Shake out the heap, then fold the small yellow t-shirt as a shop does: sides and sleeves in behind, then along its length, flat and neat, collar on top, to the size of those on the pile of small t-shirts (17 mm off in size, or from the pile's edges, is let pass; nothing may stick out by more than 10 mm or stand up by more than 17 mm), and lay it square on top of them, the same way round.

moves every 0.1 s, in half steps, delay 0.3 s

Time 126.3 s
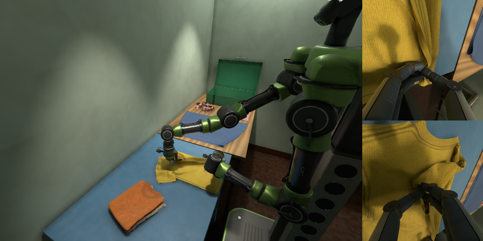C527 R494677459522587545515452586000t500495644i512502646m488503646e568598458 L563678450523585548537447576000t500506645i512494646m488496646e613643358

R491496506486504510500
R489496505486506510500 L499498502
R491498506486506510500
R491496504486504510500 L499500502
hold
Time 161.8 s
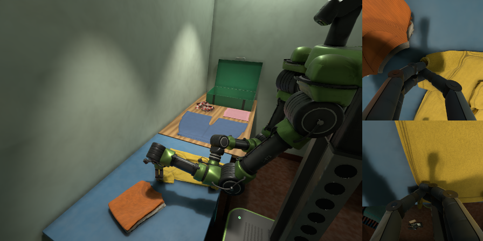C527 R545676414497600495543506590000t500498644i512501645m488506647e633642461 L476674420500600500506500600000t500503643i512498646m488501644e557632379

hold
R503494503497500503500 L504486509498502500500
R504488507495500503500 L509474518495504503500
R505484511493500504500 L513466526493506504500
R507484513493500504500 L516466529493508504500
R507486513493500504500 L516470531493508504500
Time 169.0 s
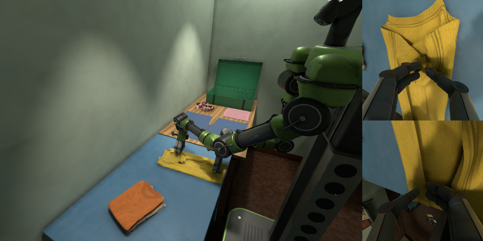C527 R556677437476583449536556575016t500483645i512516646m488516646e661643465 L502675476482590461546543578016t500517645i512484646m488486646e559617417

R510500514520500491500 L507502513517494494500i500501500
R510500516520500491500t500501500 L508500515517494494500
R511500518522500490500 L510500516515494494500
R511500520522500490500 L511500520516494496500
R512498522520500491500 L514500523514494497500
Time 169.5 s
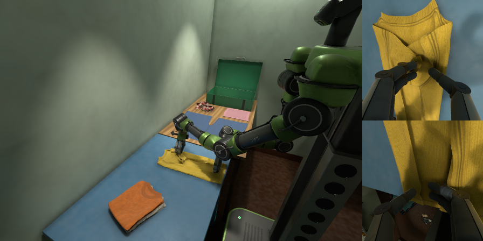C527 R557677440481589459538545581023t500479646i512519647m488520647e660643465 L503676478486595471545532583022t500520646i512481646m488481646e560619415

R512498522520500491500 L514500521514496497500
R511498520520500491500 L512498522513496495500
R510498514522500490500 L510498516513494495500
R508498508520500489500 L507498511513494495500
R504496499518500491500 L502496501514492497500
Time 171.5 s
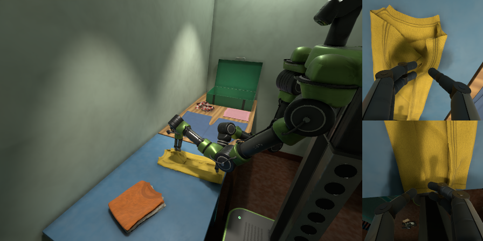C527 R558668433500600500543500590022t500480646i512519647m488519647e644644466 L502667478500600500527500596022t500520645i512481647m488481646e560626404

R510480565500508500500t500505500i500495500m500495500 L469480467500492500500t500495500i500505500m500504500
R510474588500510500500t500505500i500495500m500495500 L458474455500488500500t500495500i500505500m500505500
R505472594500512500500t500505500i500495500m500495500 L457474451500486500500t500495500i500505500
R500474591500512500500t500505500i500495500m500495500 L457478451500486500500t500495500i500505500m500505500
R495476588502512500500t500505500i500495500m500495500 L459480453500486500500t500495500i500505500m500505500
R492480582502512500500t500505500i500495500m500495500 L461482452498486500500t500495500i500505500m500505500
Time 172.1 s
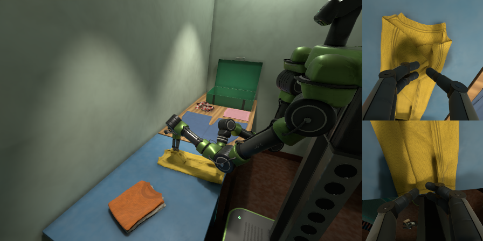C527 R559665442500600500546500589011t500486646i512513647m488514647e646644467 L497664474500600500523500597011t500514645i512486647m488486646e558625402

R487482580502512500500t500505500i500495500m500495500 L462486454498486500500t500495500i500505500m500505500
R483488572500512500500t500504499i500497499m500497499 L465488457498486500500t500499500i500501500m500501500
R480492567500510500500t500512494i500490496m500490496 L465492459500488500500t500492496i500506497m500506497
R476494562502508501500t500521488i500483492m500483492 L467494461500488502500t500484491i500513494m500513494
R471498559502508500500t500522487i500482491m500482491 L467498461500490502500t500476485i500520490m500519490
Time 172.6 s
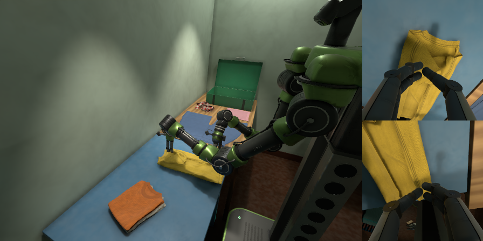C527 R558660462500600500554500584000t500493646i512506647m488507647e644644467 L487660463500600500512500599000t500507646i512493647m488493647e555625399

R465498556t500514492i500488494m500489494 L470498462500490500500t500483490i500515493m500514493
R458500556500506500500t500506497i500495498m500495498 L470500462500492500500t500490495i500509496m500508496
R452500555500506502500t500499500i500499500m500499500 L472500464500492500500t500497499i500503499m500503499
R448502554500506502500t500498500i500501500m500501500 L473502466500492500500t500503501i500499500m500498501
R443504552502506501500t500499500m500501500 L475504467500490500500i500499500
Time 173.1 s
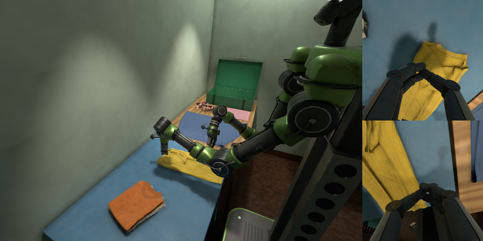C527 R552660476500600499560500580000t500499643i512502645m488502645e637643470 L480659455500600500503500600000t500501642i512498645m488497645e552625395

R438506549502506500500 L475506467500490500500
R431508546502506500500 L478508469500490500500
R432510540500506500500 L479510472500492502500
R451508527t500501500 L487508481
L495504489
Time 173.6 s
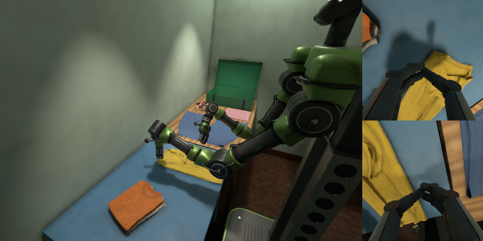C527 R540661488500600500563500577000t500496644i512504646m488504646e625641475 L473660447500600500496500600000t500504644i512496646m488495646e549624392

Rm500499500
hold
hold
R480504486500496502500 L522504507500508500500
R459510477500492502500 L541510514500518500500
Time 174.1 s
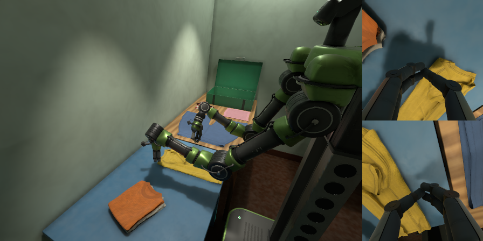C527 R530662494501600500565500576000t500496644i512504646m488505646e617638479 L470662443500600500493500600000t500504644i512496646m488495646e549624391

R443514469500488502500 L556516519500526498500
R445516469500488500500 L556518519500528500500m500501500
R447518470500488500500 L553518515500528500500
R452518473500488500500 L549518514500528500500t500499500
R457518478500488502500 L542518512500528498500
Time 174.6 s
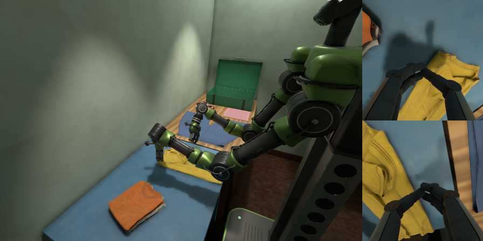C527 R526663491500600500563500578000t500496644i512504646m488504646e613636479 L474663445500600500499500600000t500504644i512496646m488495646e552626391

R465516482500488502500 L536518512500528498500
R472518486500490502500 L529518509500528500500i500501500
R477518489500490502500 L524518506500526500500
R484520494500490502500 L517520504500520500500
R489522497500492500500 L513522501500514500500
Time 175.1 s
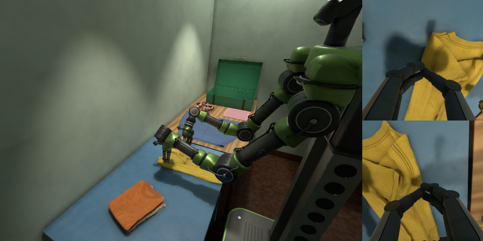C527 R515668486500600500555500583000t500496644i512504646m488504646e605632478 L485667448500600500521500598000t500504644i512496646m488496646e556629391

R490524501500492500500 L508524500500508500500
R492526500500492500500i500499500 L506526500500508500500t500499500
R494524501500492502500 L506526500500506500500
R496522501500494502500 L506522500500508500500
R496518499500494500500 L506518500500506500500
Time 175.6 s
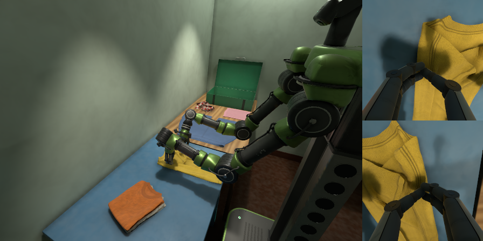C527 R510672484500600500549500587000t500496644i512504646m488504646e601630479 L489672449500600500537500593000t500504644i512496646m488496646e558629391

R496512499500494500500t500510495i500491496m500492496 L504512501500506500500
R497506497t500520488i500483491m500484491 L503506503500504500500t500495498i500505498m500504498
R499500494t500524485i500480489m500480489 L503500505t500485492i500513494m500512494
R498500492 L506498507t500477485i500520489m500519489
R498498492m500482490 L506498507t500477485m500519490
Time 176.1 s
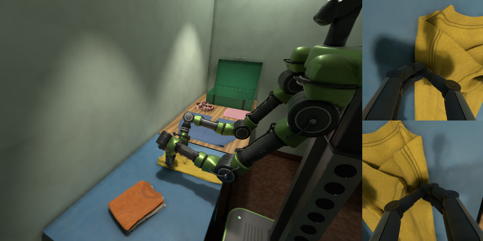C527 R508678484500600500544500590000t500497644i512503646m488504646e600629479 L490678450500600500542500591000t500504644i512496646m488496646e558629391

R498498492t500520487 L506498507t500479486m500518490
R498498490 L506498507
R498498490 L506498509
R498498490 L506498509
R498498490 L506498509t500481487
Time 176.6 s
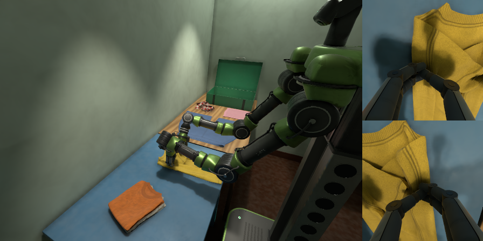C527 R507678483500600500543500590000t500501642i512501645m488502645e599629478 L491678451500600500543500590000t500499642i512498645m488498645e558629392

R500498492 L504498507
R500498494 L503498505
hold
hold
hold
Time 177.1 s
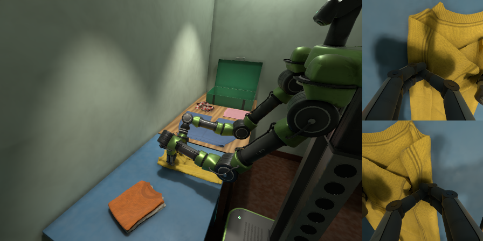C527 R506678481499600500543500590000t500501642i512501645m488501645e599629478 L492678453500600500543500590000t500499642i512499645m488498645e558629393

R502500500 L501502498
L501504496
R502502500 L501506496
L501504498500502502500
R502500500500500498500
L504500501
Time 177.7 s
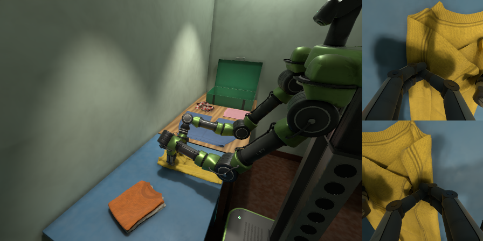C527 R506678480499600500543500590000t500501642i512501645m488501645e599629478 L492679453500600500543500590000t500499642i512499645m488498645e558629393

L505498503
L506498507
R501498498 L506498509
R499498496 L507498511
L507498513
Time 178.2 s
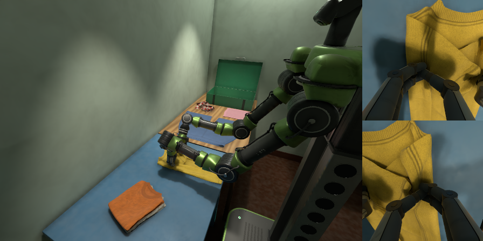C527 R506679480500600500543500590000t500501642i512501645m488501645e598629478 L492679453500600500543500590000t500499642i512499645m488498645e559629393

R499500496 L507498513
hold
R501498498
hold
L502498500
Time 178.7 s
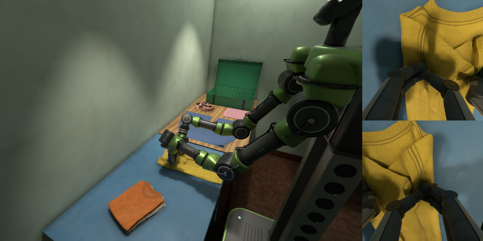C527 R506679480500600500543500590000t500501642i512501645m488501645e598628478 L493679456500600500543500590000t500499642i512499645m488498645e559629394

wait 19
R504484501 L504484499
R506470500 L503470497501500498500
R511462501500500502500 L505462495
R514468499 L508466492
R525478494 L519476485
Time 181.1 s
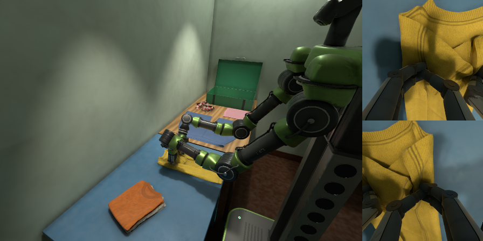C527 R506678480500600500543500590000t500501642i512501645m488501645e598628478 L493679456500600500543500590000t500499642i512499645m488498645e559629394

R540486488 L531484478
R563490480 L549488467
R584492475t500516490i500485492m500486492 L566490459
R601494468 L582492450t500483489i500516491m500515492
R611494466t500517489m500485492 L590492446t500489493i500511494m500510495
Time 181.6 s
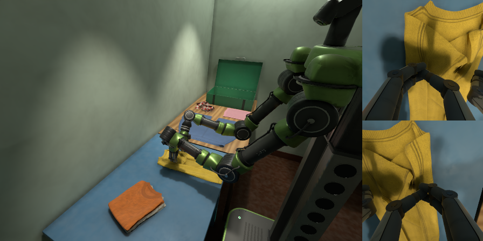C527 R509672479500600500543500590000t500501642i512501645m488501645e601631477 L495673454501600500543499590000t500499642i512499645m488498645e561631392

R613496465t500513492i500488493m500488494 L592494446t500495497i500506497m500505498
R609496466t500507496i500493497m500493497 L588496449t500501500i500501500m500501500
R596498470t500502499i500498499m500498499 L579498455t500504501i500498501m500497501
R578500474t500497501i500502500m500502500 L569500464i500498501
R559508479t500497501m500502501 L555508474i500498500
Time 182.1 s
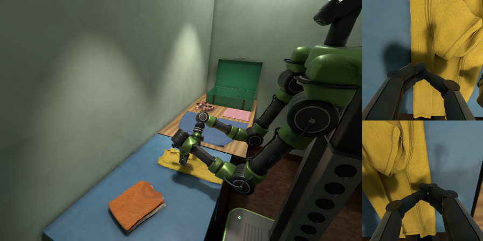C527 R531671472499600500543500590000t500500642i512501645m488502645e620639472 L513671443500600501543499590000t500500642i512498645m488498645e576639383

R546518484i500501500 L543518483
R532528488 L532528488
R524534490 L523532492
R513530493t500498500i500501500m500501500 L513530495t500502501
R507526496 L508526498
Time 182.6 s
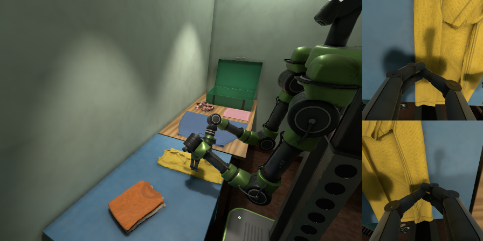C527 R547672467499600500543500590000t500497643i512504646m488504646e636643469 L527672436500600501543499590000t500503643i512496646m488496646e588642375

R501518498t500503499i500497499m500497499 L504520499
R501512498t500513493i500489495m500489494 L502514501t500497499i500502499m500502499
Rt500521487i500482490m500482490 Lt500487493i500510495m500510495
R501502496t500521487i500482490m500482490 L503502503t500479486i500518490m500518490
R499500496 Lt500480487i500518490m500518490
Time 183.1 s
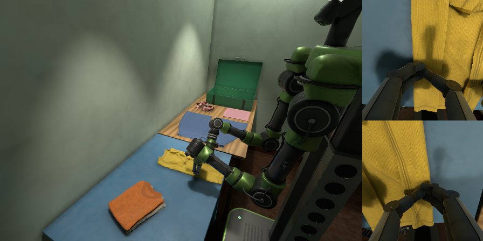C527 R550678465500600500543500590000t500497643i512504645m488504646e641643468 L530678435501600500543499590000t500503643i512496646m488496646e592643373

R499500494 L503498503
R499498494 L503498505
R498498492i500483490 L503498505
R498498490 L506500507t500481489i500517491
R498500490 L506500507
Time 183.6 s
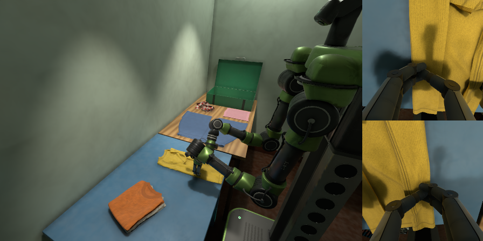C527 R550679465500600500543500590000t500501641i512501644m488501645e641643468 L530679435501600500543499590000t500499641i512499644m488499644e592643373

R497500488i500483491m500483491 L506498507m500517491
R495500489 L506498507t500482488
L503498505
R499498496
hold
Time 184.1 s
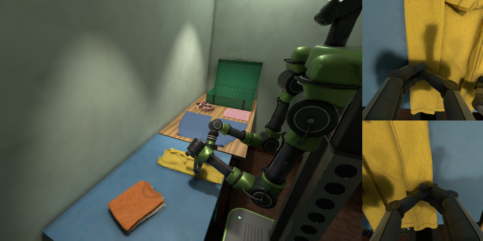C527 R549679463500600500543500590000t500501641i512501644m488501645e640643468 L531679437501600500543499590000t500498641i512499645m488498644e592643373

hold
hold
R504482501t500517490i500485492m500485492 L500480494500498502500t500484489i500515491m500515491
R506466500t500503497i500498497m500498497 L498462490t500498497i500502497m500502497
R509458502498500500500t500482503i500516501m500516501 L497450486t500518503i500484501m500484501
R513462503t500477504i500519502m500523502 L494452485499502504500t500526504i500477502m500477502
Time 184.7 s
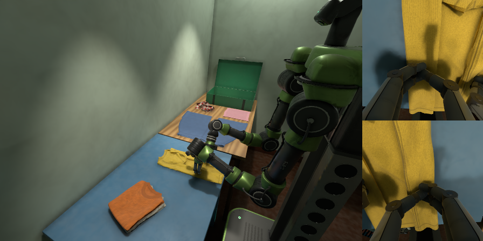C527 R549679462500600500543500590000t500501641i512501645m488501645e640643468 L531679437501600500543499590000t500498641i512499645m488499645e592643373

R516468506500504500500t500478504i500518502m500522502 L490458486502516518500t500525505i500478503m500479503
R521474509500508500500t500484502i500514501m500513501 L486464487504534534500t500515502i500487501
R524478513500512500500 L483470488505546546500
R529482515500514500500t500496500 L475472490506552550500t500503500
R532484519500514500500 L469474491504552550500
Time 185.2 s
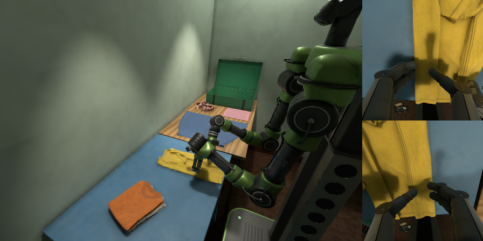C527 R550672463499600500544501590021t500481645i512517646m488520646e640643468 L530670435496600501545501589024t500521645i512480646m488480646e592643373

R532486521500514498500 L461476493504554550500
R532488519500514498500 L459480494502554549500
R531492515500514500500 L459482494502556549500
R528494512500514500500 L464482495500556549500
R527494510502512500500 L468484496500556549500
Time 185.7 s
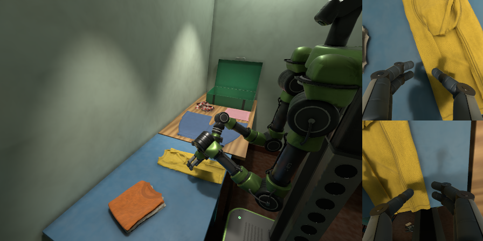C527 R557667467500600499553501585036t500473645i512526646m488526646e645644467 L522664433460591515574521564036t500527646i512474646m488475647e597644370

R525494510502512500500 L476488496498558548500
R525494508500512500500 L483490496498558548500
R523496509500512500500 L495492497495560547500
R522496507500512500500 L505492497493560547500
R522496507500510500500 L514494497493560547500
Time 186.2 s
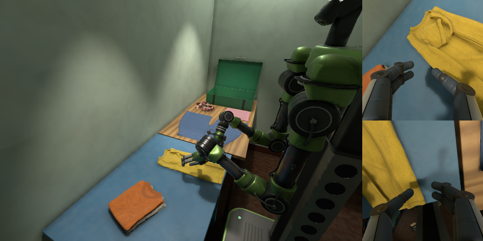C527 R563666469500600500561500579036t500473645i512526646m488526646e651644466 L513660433441572537581551530036t500527646i512474646m488475647e601644367

R524496504500510500500 L519494495491560546500
R521498501500512500500 L524494496491562546500
R520498499500512500500 L528494495488562544500
R519500495500512500500 L532496494488562544500
R519498493500512500500 L535496493486562543500
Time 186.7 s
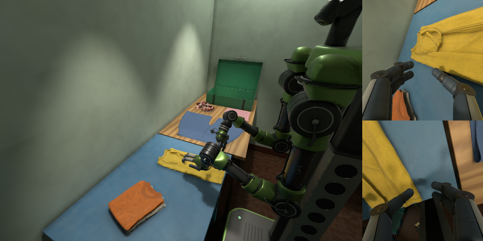C527 R567665471500600499568501573036t500473645i512526646m488526646e656643465 L515658432442553562563577492036t500527646i512474646m488475647e608643363

R518500491502514500500 L537496493484564543500
R516498492500514500500 L537494493482564544500
R516500490500514500500 L537496493482564544500
R516498488500514502500 L539498492480562542500
R515500486500514500500 L540500488480562542500
